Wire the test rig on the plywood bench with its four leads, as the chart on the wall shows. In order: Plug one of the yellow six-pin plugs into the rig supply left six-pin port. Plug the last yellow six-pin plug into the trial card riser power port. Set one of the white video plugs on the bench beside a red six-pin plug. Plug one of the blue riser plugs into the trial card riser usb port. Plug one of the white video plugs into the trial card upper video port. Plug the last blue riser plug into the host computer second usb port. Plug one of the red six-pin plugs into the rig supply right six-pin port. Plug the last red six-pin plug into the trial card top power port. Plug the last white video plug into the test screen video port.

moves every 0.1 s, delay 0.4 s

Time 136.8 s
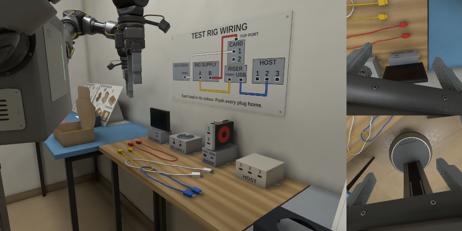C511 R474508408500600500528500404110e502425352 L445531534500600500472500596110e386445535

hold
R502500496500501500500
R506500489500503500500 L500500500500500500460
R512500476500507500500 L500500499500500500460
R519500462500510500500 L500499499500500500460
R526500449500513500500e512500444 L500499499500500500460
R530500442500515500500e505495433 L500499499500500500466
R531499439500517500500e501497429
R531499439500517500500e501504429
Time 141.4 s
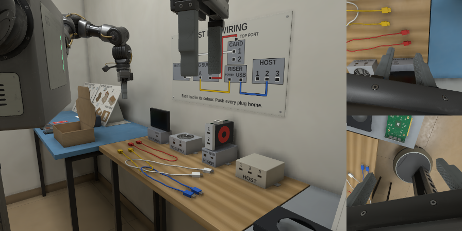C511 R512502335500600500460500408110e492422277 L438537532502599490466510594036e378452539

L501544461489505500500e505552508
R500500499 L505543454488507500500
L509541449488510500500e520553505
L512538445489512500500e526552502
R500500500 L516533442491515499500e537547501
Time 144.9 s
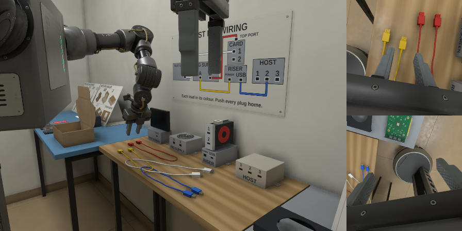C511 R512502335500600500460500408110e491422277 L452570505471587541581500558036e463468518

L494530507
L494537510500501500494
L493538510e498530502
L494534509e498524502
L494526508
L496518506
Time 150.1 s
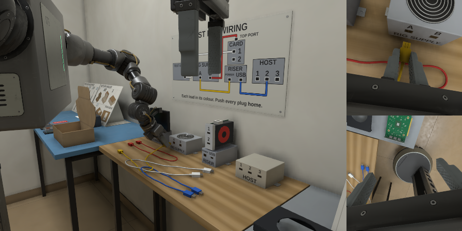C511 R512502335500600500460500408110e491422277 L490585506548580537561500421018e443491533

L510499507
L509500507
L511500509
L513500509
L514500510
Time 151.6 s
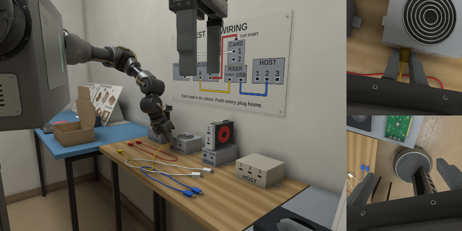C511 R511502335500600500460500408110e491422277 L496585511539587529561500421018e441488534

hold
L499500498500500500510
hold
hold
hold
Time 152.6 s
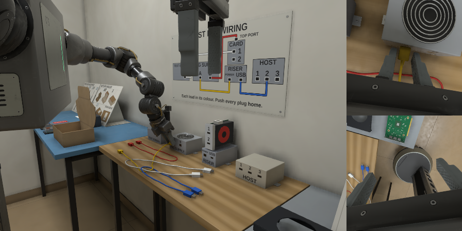C511 R512502335500600500460500408110e491422277 L496585510540587531561500421028e441488534

L493477495
L489471494499497501500
L484469493498492501508
L476473493496483502500
L469480494494475503500e519476489
L462488495493467505500e524473484
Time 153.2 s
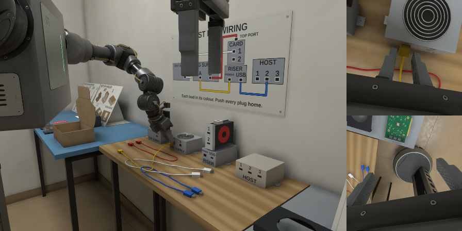C511 R512502335500600500460500408110e492422277 L494578509540587530561500421028e441483534

L458494495494462505500e530470478
L455499496496460505500e530477476
L455502495498459504500e525485481
L454505495499458504500e523493480
L455508494501459504500e523496480
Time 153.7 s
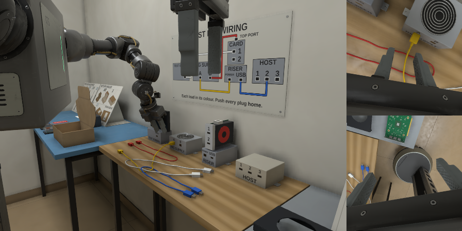C511 R512502335500600500460500408110e492422277 L482569506528590533581496442036e446474531

L454511494504459504500e523503481
L455513494506460504500e519512485
L458516494507462503500e515518489
L462516495507466503500e509522493
L472513496506475502500e507518494
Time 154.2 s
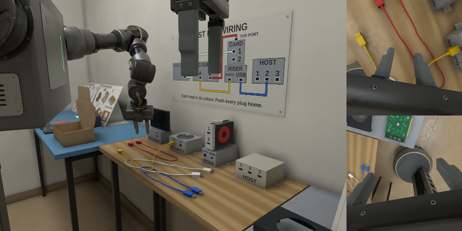C511 R512502335500600500460500408110e491422277 L461570504498592538600500504036e458467522

L481509497504484502500
L490504498502492501500
L496502499
L500500500500499500500
hold
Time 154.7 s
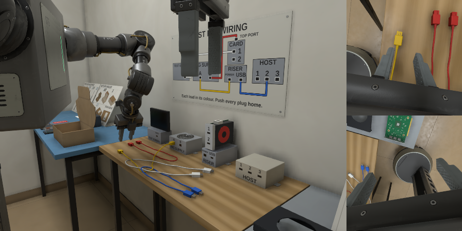C511 R512502335500600500460500408110e491422277 L443577501471587539581500559036e465475517

hold
L499505501500501500500
L497510503500502500495
L494519506500504500500
L492524509500505500500
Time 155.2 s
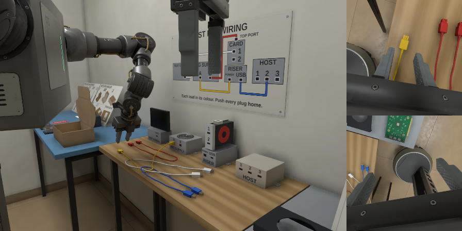C511 R512502335500600500460500408110e492422277 L441578501468587538577500563036e465476517

L492526510500505500500
L493523509
L495519507
L496514505
L498509503
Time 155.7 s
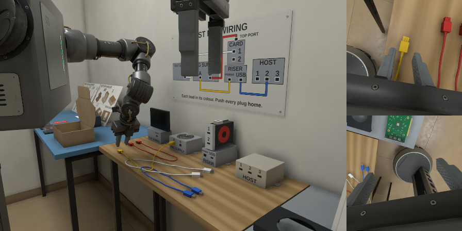C511 R512502335500600500460500408110e492422277 L439584503470587540580500560031e464482518

L499505501
hold
hold
L500501499500500500469
hold
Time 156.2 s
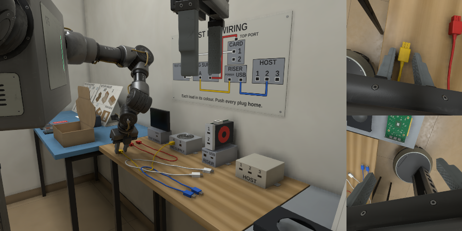C511 R512502335500600500460500408110e492422277 L437592506471587540581500558031e461489519

hold
hold
hold
hold
hold
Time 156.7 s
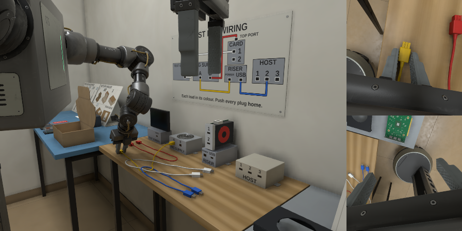C511 R512502335500600500460500408110e492422277 L437592506471586541581500558018e462489519

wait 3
L499495500
L500488500
L502476499500502500500
L506467497499504499500
L516463492498509499500e509466492
L528464485497515499500
L541470478497522498500
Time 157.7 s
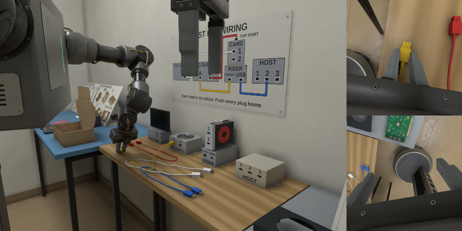C511 R512502335500600500460500408110e492422277 L437590506471587540581500558018e462486520

L552476472497528497500
L559482468497532497500e530473459
L561486467498534497500e530472453
L562490466500535497500e527479455
L562493465501535497500
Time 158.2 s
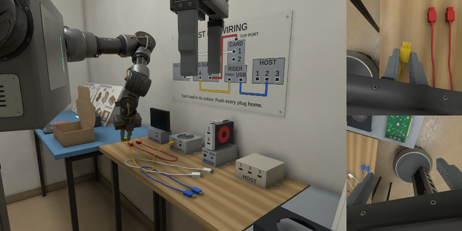C511 R512502335500600500460500408110e491422277 L449574500483589542592500538018e469471512

L562497466503535497500
L563499466504535496500
L562503466506534496500
L561506466508533496500e515510467
L559511467509531495500e514513467
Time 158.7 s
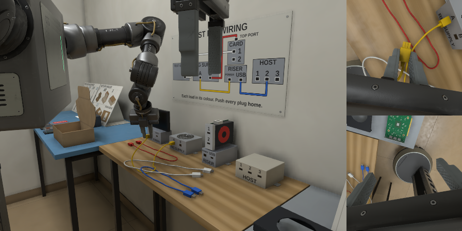C511 R512502335500600500460500408110e492422277 L478569484510589543599497483018e481463493

L555515471509529495500e511519474
L546520479508523496500e507529487
L536524488506516497500e503530496
L524528498503509498500
L516527503e498527508
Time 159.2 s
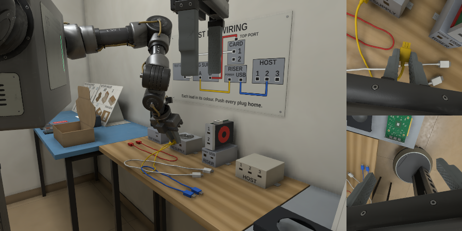C511 R512502335500600500460500408110e491422277 L506571468538583540576497435018e487469478

L508521505e496525514
L504515505e496519513
L501508503e497511507
hold
hold
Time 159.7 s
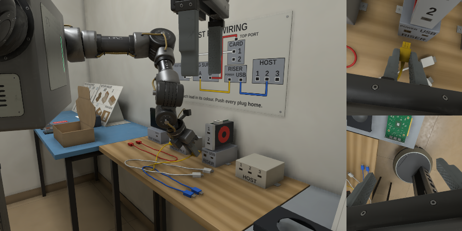C511 R512502335500600500460500408110e491422277 L520581464549579538561500421018e488479477

hold
hold
L502500502499500502500e497501507
L504500504497500505500e494500518
L508499506494500507500e489500527
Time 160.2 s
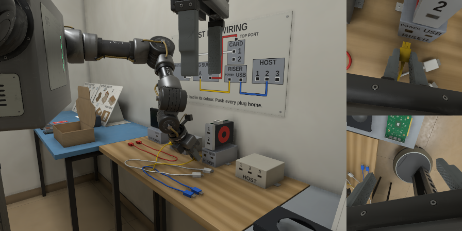C511 R512502335500600500460500408110e491422277 L521585465549579537561500421018e487484480

L510499508493500508500e489497527
L511498509495500506500e492496519
L510498508497501504500
L509499507
L510499507
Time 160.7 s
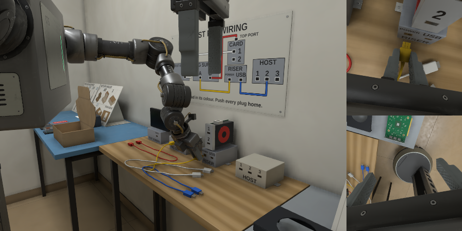C511 R512502335500600500460500408110e492422277 L524585467542584533561500421018e484484488

L511499508
L512499509e497505507
L514500510e496509506
L512500509e496509506
hold
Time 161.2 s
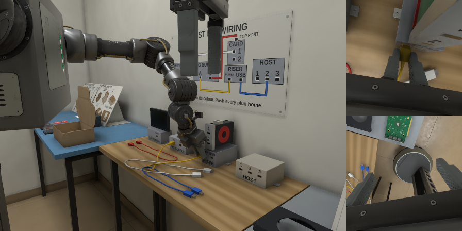C511 R511502335500600500460500408110e491422277 L527585469538587530560500420018e482483491

L511500509
L507500506
L504500503
L501500501
L499500499
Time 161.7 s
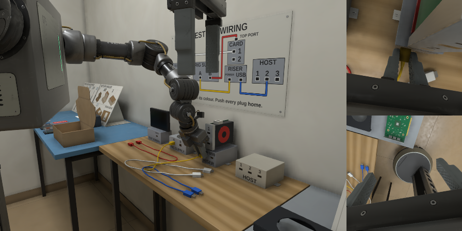C511 R511502335501600500460500408110e491422277 L528585470537588529560501420018e481486494

hold
L499499499
hold
hold
L499499499500500500510
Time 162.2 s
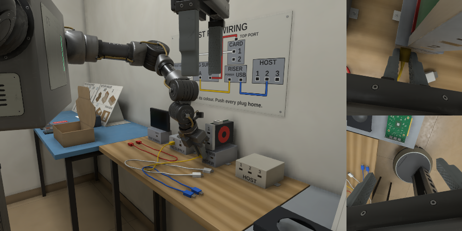C511 R512502335500600500460500408110e492422277 L528585470539587530561500420018e481486493

hold
hold
hold
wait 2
L499497500
L497493498
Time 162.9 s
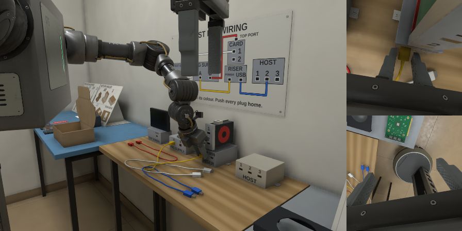C511 R512502335500600500460500408110e491422277 L527585470540587530561500420028e481486493

L494484496
L492476494500501500503
L493471493500504500500
L494472491499510500508
L495482490498519501500
L497491489498528500500
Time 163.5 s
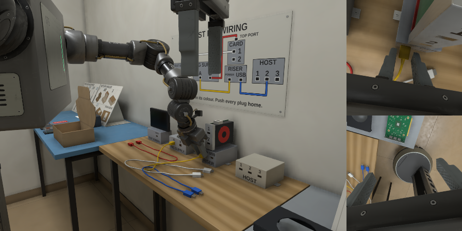C511 R512502335500600500460500408110e492422277 L526581469540587530561500420028e481483494

L498501488497536499500e475500539
L499507487497540496500
L499510486498542494500
L498511486499542491500
L499510486499539489500
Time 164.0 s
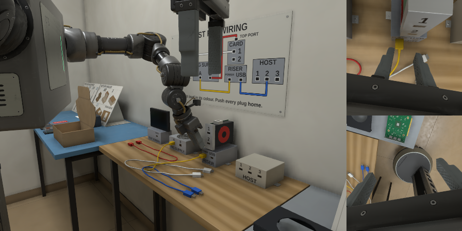C511 R512502335500600500460500408110e491422277 L524572464546587517536499407036e476477504

L499510488499535488500e472522525
L500508491499526490500
L499506495500518493500
L500503497500509496500
hold
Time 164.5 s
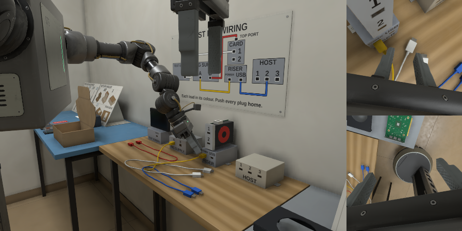C511 R512502335500600500460500408110e491422277 L523577457555581482472497404036e461486520

hold
hold
L502504499499499500500
L505510497499498500497
L510517494500496500500
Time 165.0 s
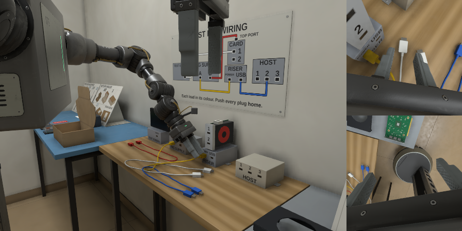C511 R512502335500600500460500408110e491422277 L523578455556577470452500412036e458488523

L513522492500495500500
L514524492500495500500
L513522493
L510517495500498499500
L507512497
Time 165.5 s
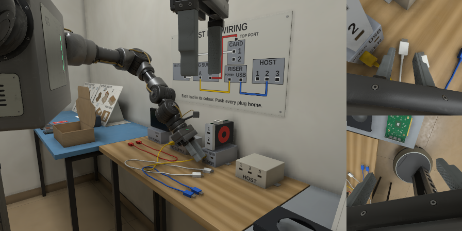C511 R512502335500600500460500408110e491422277 L525583454557577471455500411033e459491521

L503508499
L502504499
hold
L500501500500500500467
hold
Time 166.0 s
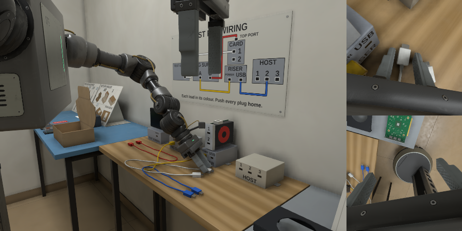C511 R512502335500600500460500408110e491422277 L530592452559576473459500409033e464500515

hold
hold
hold
hold
hold
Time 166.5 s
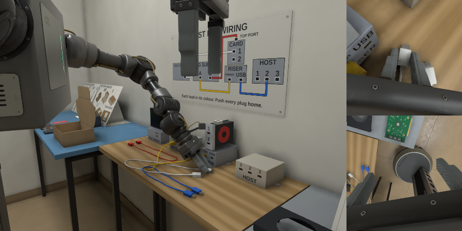C511 R512502335500600500460500408110e491422277 L531592452559576473459500409020e464500515

hold
L499495499
L498489498500500501500e503489500
L496477498500499501500e502479504
L492469499499497502500
L485467504497492506500
L477471510494485512500
L469480518492477518500
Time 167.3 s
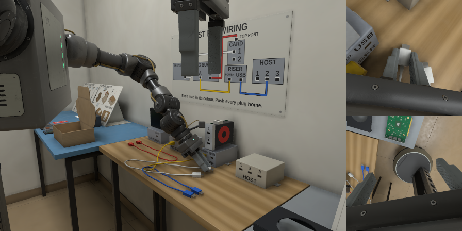C511 R512502335500600500460500408110e491422277 L530590451559576473459500409020e464499515

L465487524491471521500
L462493528491467523500e494478508
L460496529491465523500e494478507
L459498530493464523500
L459499530495463522500
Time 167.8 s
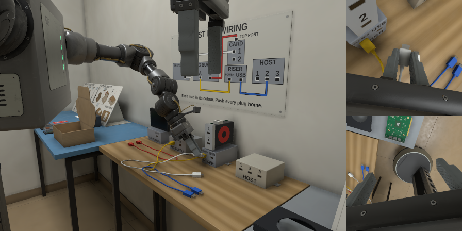C511 R512502335500600500460500408110e491422277 L519576456549585480487485402019e461485520

L459500530497462521500
L459501530499461520500
L459501530501461519500
L459502530503460518500e497492502
L459503529505461516500e499493500
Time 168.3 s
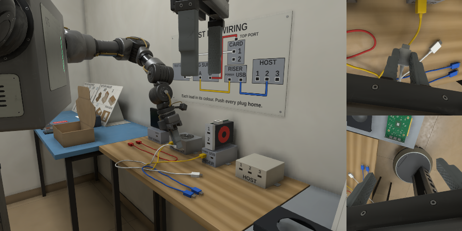C511 R512502335500600500460500408110e491422277 L502575469528595490543478412019e458478523

L458504529507460516500
L459505529509461515500
L459506529511461514500
L458507530513461512500
L458507530515461511500
